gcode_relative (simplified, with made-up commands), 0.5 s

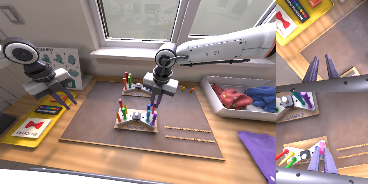R 433 -52 138, 0 1 -100, -35 -94 -1, 15. L 379 360 159, 0 0 -100, 87 -50 0, 25. Base. Camera 149 8 529, 68 6 -73, 9 -100 0

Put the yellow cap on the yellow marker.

T1 G91 G1 X-0.2 Y-0.1 Z4.8 A0.0 B0.0 C0.0 S31.8
